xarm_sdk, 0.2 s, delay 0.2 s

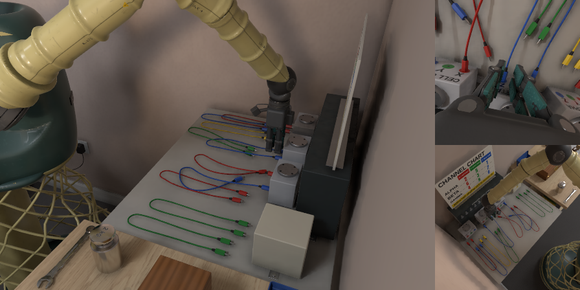R 828 -246 82, 1 0 -100, 60 80 1, 20. Base. Camera 401 -1113 709, 21 81 -55, 97 -26 0
arm.set_servo_cartesian([827.6, -245.6, 81.6, 179.7, 0.2, 143.0])
arm.set_gripper_position(151)
base.move(0.0, 0.0, 0.0)

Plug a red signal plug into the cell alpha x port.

arm.set_servo_cartesian([864.6, -194.7, 125.5, 180.1, 0.1, 142.5])
base.move(0.2, 0.0, 0.0)
